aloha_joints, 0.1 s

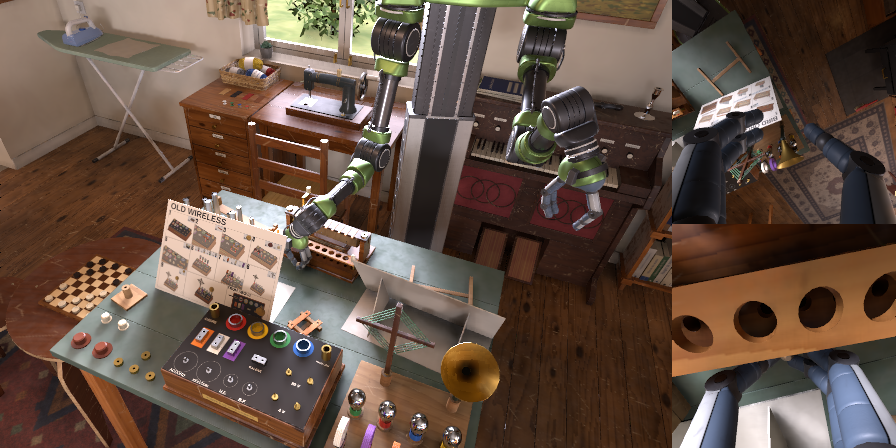R joints 35 6 77 -38 -82 -89, 369 -506 26, 3 4 -100, 51 86 5, 4, tips 0 -11 145, 12 10 146, -12 10 146. L joints -15 57 79 -34 -106 -148, 693 123 531, 1 5 -100, 80 60 4, 44, tips 0 31 145, 12 -31 147, -12 -30 147. Torso joints 729. Base. Camera 1479 -376 1133, -77 0 -64, -3 100 3
[-0.253, 0.990, 1.383, -0.593, -1.842, -2.587, 0.35, 0.000, 0.031, 0.145, 0.012, -0.031, 0.147, -0.012, -0.030, 0.147, 0.606, 0.097, 1.352, -0.662, -1.439, -1.561, 0.03, 0.000, -0.011, 0.145, 0.012, 0.010, 0.146, -0.012, 0.010, 0.146, 0.729, 0.000, 0.000, 0.000]

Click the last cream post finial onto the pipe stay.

[-0.253, 0.990, 1.385, -0.593, -1.842, -2.588, 0.35, 0.000, 0.031, 0.145, 0.012, -0.030, 0.146, -0.012, -0.030, 0.147, 0.624, 0.088, 1.483, -0.655, -1.540, -1.630, 0.00, 0.000, -0.005, 0.142, 0.012, 0.003, 0.144, -0.012, 0.005, 0.144, 0.729, 0.000, 0.000, 0.000]
